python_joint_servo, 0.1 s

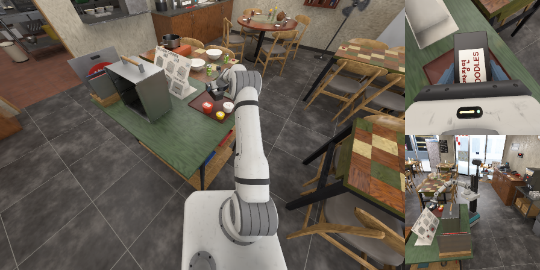R joints 2 57 63 36 27 -52, 890 37 115, 60 25 -76, 38 -92 0, 76. Torso joints 479. Base. Head -2 52. Camera 0 148 703, 61 -2 -79, -3 -100 0
arm.servo_j([0.027, 0.994, 1.094, 0.628, 0.472, -0.901])
arm.gripper.move(0.076)
torso.move(0.479)
base.move(0.000, 0.000, 0.000)
head.move(-0.029, 0.911)

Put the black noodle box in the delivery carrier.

arm.servo_j([0.012, 0.912, 1.152, 0.414, 0.413, -0.573])
arm.gripper.move(0.070)
